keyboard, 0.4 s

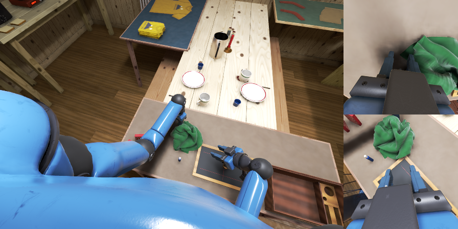R 229 725 218, -44 74 51, 76 0 65, 45. L 39 841 447, 2 100 -3, 72 -3 -69, 35. Base. Camera 867, 0 86 51, 100 0 0

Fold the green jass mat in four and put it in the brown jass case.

L> d7 f16 s8 e1 x35
